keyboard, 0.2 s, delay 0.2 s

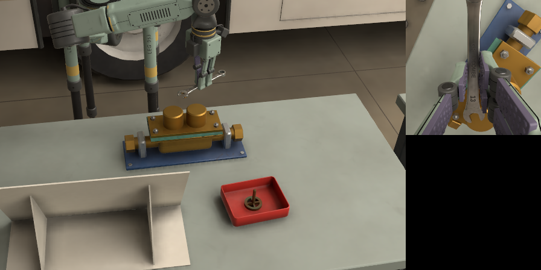R 24 942 1344, 0 100 0, 68 0 -73, 13. Base. Camera 1130, 2 65 76, 100 -3 0

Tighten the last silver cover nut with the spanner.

> d32 f20 w8 e1 x13
